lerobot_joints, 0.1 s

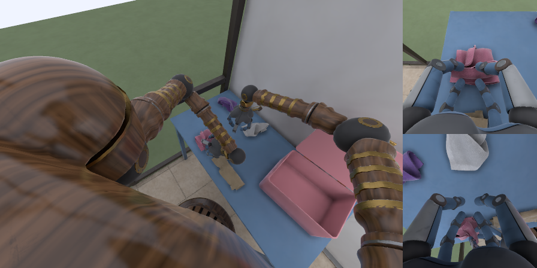R joints 1 79 -107 72 84 -71 -111, 666 158 909, -1 0 -100, -100 -9 1, 38, tips 0 -29 179, 29 0 179, 0 29 179, -28 -1 179. L joints 28 70 -133 112 44 -112 -52, 493 262 852, 26 72 -64, 82 19 54, 44, tips 0 32 179, 32 0 178, 0 -32 178, -34 0 179. Torso joints 458. Base. Head 35 58. Camera 95 41 1684, 43 30 -85, 57 -82 0
{"right_j1.pos": 0.6, "right_j2.pos": 78.9, "right_j3.pos": -106.6, "right_j4.pos": 72.2, "right_j5.pos": 84.2, "right_j6.pos": -71.0, "right_j7.pos": -110.8, "right_grip.pos": 20, "right_thumb_x.pos": 0.0, "right_thumb_y.pos": -29.2, "right_thumb_z.pos": 179.2, "right_index_x.pos": 28.7, "right_index_y.pos": -0.1, "right_index_z.pos": 178.9, "right_middle_x.pos": -0.2, "right_middle_y.pos": 28.6, "right_middle_z.pos": 178.7, "right_ring_x.pos": -28.5, "right_ring_y.pos": -0.5, "right_ring_z.pos": 179.0, "left_j1.pos": 28.3, "left_j2.pos": 70.2, "left_j3.pos": -133.4, "left_j4.pos": 112.3, "left_j5.pos": 44.2, "left_j6.pos": -111.5, "left_j7.pos": -52.5, "left_grip.pos": 23, "left_thumb_x.pos": 0.0, "left_thumb_y.pos": 31.8, "left_thumb_z.pos": 178.7, "left_index_x.pos": 31.8, "left_index_y.pos": 0.0, "left_index_z.pos": 178.1, "left_middle_x.pos": -0.2, "left_middle_y.pos": -32.2, "left_middle_z.pos": 178.3, "left_ring_x.pos": -33.6, "left_ring_y.pos": -0.2, "left_ring_z.pos": 178.8, "t1.pos": 458.0, "forward.pos": 0.0, "left.pos": 0.0, "turn_left.pos": 0.0, "pan.pos": 35.1, "tilt.pos": 58.0}

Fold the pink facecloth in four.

{"right_j1.pos": 0.6, "right_j2.pos": 78.8, "right_j3.pos": -106.6, "right_j4.pos": 72.2, "right_j5.pos": 84.2, "right_j6.pos": -71.0, "right_j7.pos": -110.8, "right_grip.pos": 20, "right_thumb_x.pos": 0.0, "right_thumb_y.pos": -29.7, "right_thumb_z.pos": 179.2, "right_index_x.pos": 28.8, "right_index_y.pos": -0.1, "right_index_z.pos": 178.9, "right_middle_x.pos": -0.1, "right_middle_y.pos": 29.1, "right_middle_z.pos": 179.2, "right_ring_x.pos": -28.4, "right_ring_y.pos": -0.5, "right_ring_z.pos": 179.1, "left_j1.pos": 29.9, "left_j2.pos": 71.2, "left_j3.pos": -131.6, "left_j4.pos": 115.1, "left_j5.pos": 45.1, "left_j6.pos": -110.2, "left_j7.pos": -53.3, "left_grip.pos": 25, "left_thumb_x.pos": 0.0, "left_thumb_y.pos": 33.3, "left_thumb_z.pos": 179.2, "left_index_x.pos": 33.6, "left_index_y.pos": 0.0, "left_index_z.pos": 179.1, "left_middle_x.pos": -0.2, "left_middle_y.pos": -34.0, "left_middle_z.pos": 179.3, "left_ring_x.pos": -33.0, "left_ring_y.pos": -0.2, "left_ring_z.pos": 178.1, "t1.pos": 458.1, "forward.pos": 0.2, "left.pos": 0.0, "turn_left.pos": 0.0, "pan.pos": 35.0, "tilt.pos": 58.0}
